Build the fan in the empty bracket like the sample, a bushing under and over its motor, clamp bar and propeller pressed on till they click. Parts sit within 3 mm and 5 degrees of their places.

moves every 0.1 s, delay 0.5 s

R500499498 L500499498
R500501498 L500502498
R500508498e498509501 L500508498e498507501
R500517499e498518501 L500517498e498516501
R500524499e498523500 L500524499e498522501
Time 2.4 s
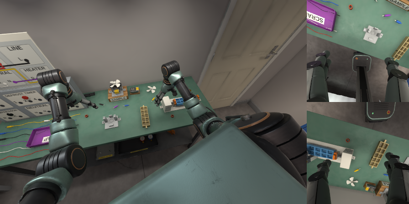C552 R520645376500600500414500449126t500425646i512574647m488574647e557613311 L401630340500600500586500551126t500575645i512426647m488426647e431594269

R499525499e498523500 L499526499e499522500
R499525498e498523500 L500525499e499522500
R500520498e498522501 L500520498e499521501
R500512498e498519503 L500512498e498518502
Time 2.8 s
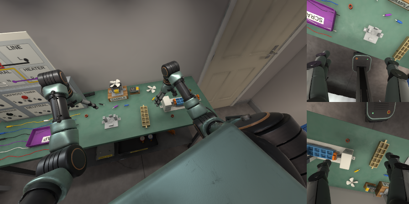C552 R520646376500600500414500449126t500425646i512574647m488574647e557613311 L401631340500600500586500551126t500575645i512426647m488426647e431595269

R500504499 L500504498
hold
hold
hold
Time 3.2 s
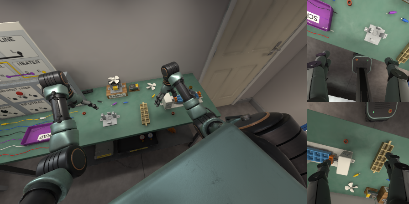C552 R520647376500600500414500449126t500425646i512574647m488574647e557613310 L401632340500600500586500551126t500575645i512426647m488426647e431595269

hold
R502502498500501500500t500506500i500494500m500494500
R504505498500503500500t500512500i500488500m500488500
R507508498500505500500t500511500i500489500m500489500
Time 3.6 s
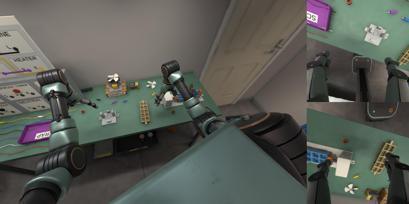C552 R520645376500600500414500449126t500425646i512574647m488574647e557613311 L401630340500600500586500551126t500575645i512426647m488426647e431594269

R508509499500506500500t500509499i500490499m500490499
R510511499501506500500t500507500i500489500m500489500
R511513499501507500500t500506500i500489500m500489500
R512515498500508500500t500506500i500488500m500488500
R512517498500509500500t500507500i500489500m500489500
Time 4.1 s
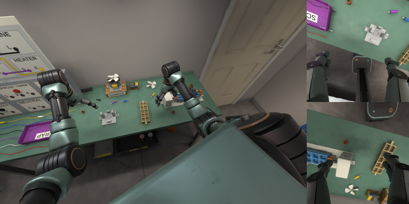C552 R521647376500600500413500452113t500434646i512564647m488564647e559613310 L401630340500600500586500551126t500575645i512426647m488426647e431594269

R513518498500509500500t500507500i500489500m500489500
R513516499500509500500t500508500i500488500m500488500
R512515499500508500500t500509500i500488500m500488500
R511514498501507500500t500509500i500488500m500488500
